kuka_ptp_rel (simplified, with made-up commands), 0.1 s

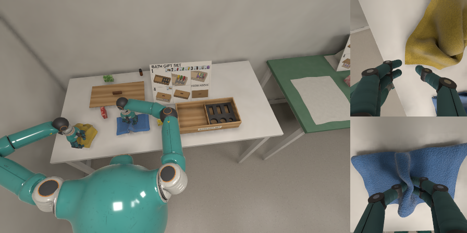R joints 89 25 -78 73 -97 81 -24, 504 5 34, 1 1 -100, 0 -100 -1, 4, tips 0 -10 144, 12 11 146, -12 11 146. L joints 84 85 -86 121 -90 71 38, 380 303 77, -1 0 -100, 96 -29 -1, 28, tips 0 23 145, 12 -22 146, -12 -22 146. Torso joints 476. Base. Camera -107 -244 1101, 50 -5 -86, -12 -99 -2

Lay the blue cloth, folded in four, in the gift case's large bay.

R: PTP_REL {A1 1.23, A2 1.49, A3 0.89, A4 1.66, A5 1.17, A6 1.51, A7 0.38}
R: GRIP(0.3)
L: GRIP(27.7)
